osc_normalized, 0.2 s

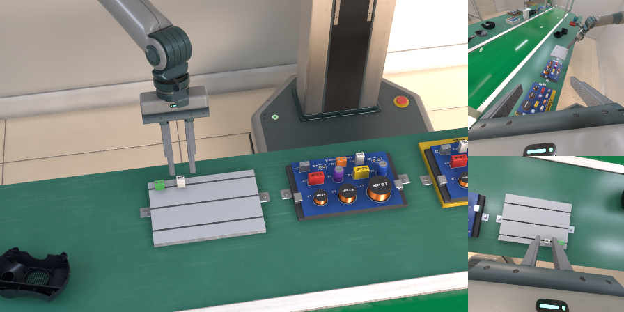R 517 -517 73, 33 0 -94, 0 -100 0, 30. L 547 189 312, 19 -79 -58, -86 -42 29, 128. Base. Camera 1511 -536 1306, -63 8 -77, 15 99 -2

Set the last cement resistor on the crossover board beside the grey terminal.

[-0.002, -0.012, -0.013, 0.000, 0.000, 0.000, 0.53, 0.000, 0.000, 0.000, 0.000, 0.000, 0.000, -1.00, 0.000, 0.000, 0.000]
